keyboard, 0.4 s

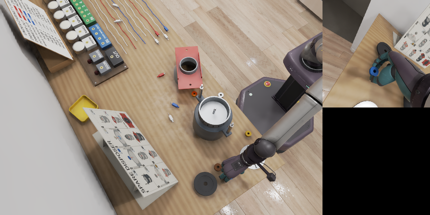R 246 1192 209, 0 100 0, -90 0 -44, 29, tips 15 23 125, 24 66 125, 6 67 126, -10 40 66, -22 39 60. Base. Camera 1207, -4 91 41, 100 5 0

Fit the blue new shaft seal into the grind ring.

> x18 thumb 1 13 -4 index -1 -5 -2 middle -1 -5 -3 ring 0 0 -3 little 1 0 -3
